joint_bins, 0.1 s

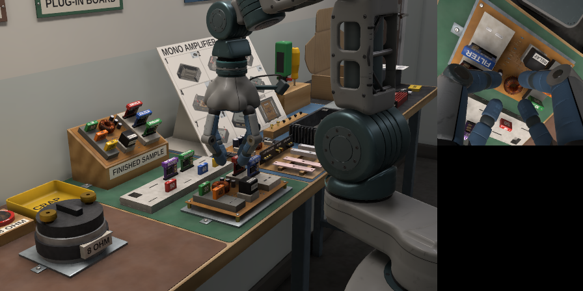R joints 29 -11 -5 120 -3 65 -87, 478 -162 98, -1 3 -100, 32 95 2, 37, tips 0 -28 157, 28 0 158, 0 28 157, -28 0 158. Torso joints 526. Base. Camera 12 727 450, 46 -83 -32, -88 -48 -2

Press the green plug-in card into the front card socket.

126 133 143 110 128 130 139 60 128 128 128 128 128 128 128 128 128 128 128 128 128 128 128 128
